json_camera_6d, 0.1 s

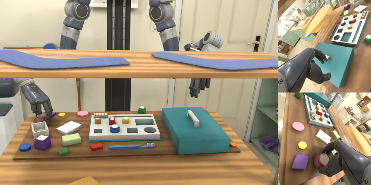R -403 98 1104, -4 93 36, 83 23 -50, 42, tips 15 17 124, 24 74 126, 6 75 125, -10 40 66, -21 39 59. L 243 0 1123, -4 93 36, 48 -30 83, 40, tips 15 -19 124, 24 -74 125, 6 -74 126, -10 -40 66, -21 -39 59. Base. Camera 541, 4 -93 -35
{"right": {"position": [-0.403, 0.098, 1.104], "rotation": [0.550, -0.280, 0.787, 0.834, 0.226, -0.503], "gripper": 0.042, "thumb": [0.015, 0.017, 0.124], "index": [0.024, 0.074, 0.126], "middle": [0.006, 0.075, 0.125], "ring": [-0.010, 0.040, 0.066], "little": [-0.021, 0.039, 0.059]}, "left": {"position": [0.243, 0.000, 1.123], "rotation": [-0.878, -0.201, 0.434, 0.477, -0.298, 0.827], "gripper": 0.040, "thumb": [0.015, -0.019, 0.124], "index": [0.024, -0.074, 0.125], "middle": [0.006, -0.074, 0.126], "ring": [-0.010, -0.040, 0.066], "little": [-0.021, -0.039, 0.059]}, "base": [0.000, 0.000, 0.000]}

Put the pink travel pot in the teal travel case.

{"right": {"position": [-0.402, 0.095, 1.103], "rotation": [0.550, -0.280, 0.786, 0.834, 0.225, -0.504], "gripper": 0.026, "thumb": [0.017, 0.045, 0.117], "index": [0.022, 0.061, 0.123], "middle": [0.006, 0.063, 0.121], "ring": [-0.010, 0.040, 0.063], "little": [-0.020, 0.039, 0.056]}, "left": {"position": [0.243, 0.000, 1.123], "rotation": [-0.878, -0.201, 0.434, 0.477, -0.298, 0.827], "gripper": 0.040, "thumb": [0.015, -0.019, 0.124], "index": [0.024, -0.075, 0.125], "middle": [0.006, -0.075, 0.126], "ring": [-0.010, -0.040, 0.065], "little": [-0.022, -0.039, 0.060]}, "base": [0.000, 0.000, 0.000]}
